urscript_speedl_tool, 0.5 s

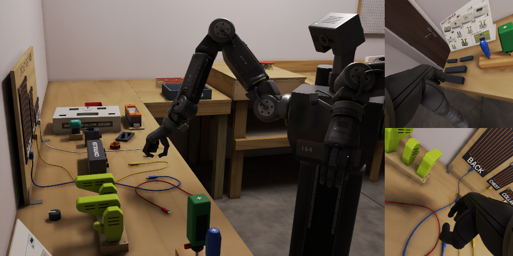R -108 513 1245, 0 100 0, -99 0 -13, 7, tips 15 26 91, 15 53 91, 5 37 63, -8 34 56, -18 33 50. L 299 326 745, 0 100 0, 45 0 89, 81, tips 13 10 103, 18 -89 104, 3 -90 105, -11 -90 102, -24 -88 86. Base. Camera 628, 1 31 95, 100 -3 0

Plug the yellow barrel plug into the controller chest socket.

speedl(in_tool([-0.104, 0.032, 0.029, 0.01, 0.01, 0.69]), a=5) # right
rq_move(234) # right
set_thumb([0.000, 0.000, 0.000]) # right
set_index([0.000, 0.000, 0.000]) # right
set_middle([0.000, 0.000, 0.000]) # right
set_ring([0.000, 0.000, 0.000]) # right
set_little([0.000, 0.000, 0.000]) # right
speedl(in_tool([0.001, 0.000, 0.000, 0.00, 0.00, 0.00]), a=5) # left
rq_move(0) # left
set_thumb([0.000, 0.000, 0.000]) # left
set_index([0.000, 0.000, 0.000]) # left
set_middle([0.000, 0.000, 0.000]) # left
set_ring([0.000, 0.000, 0.000]) # left
set_little([0.000, 0.000, 0.000]) # left
set_base([0.000, 0.000, 0.000])
